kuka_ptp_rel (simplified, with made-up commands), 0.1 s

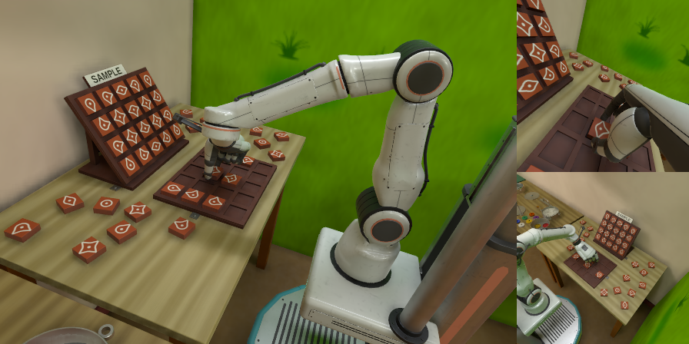R joints -11 3 120 -70 76 108, 552 -71 43, 21 -7 -97, 0 -100 7, 26, tips 21 35 176, 21 100 178, 9 64 89, -15 61 79, -31 59 72. Torso joints 327. Base. Camera 229 711 602, 19 -82 -55, -94 -31 14

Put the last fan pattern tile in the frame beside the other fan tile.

PTP_REL {A1 0.32, A2 -0.59, A3 0.85, A4 0.47, A5 -1.66, A6 1.06}
GRIP(10.2)
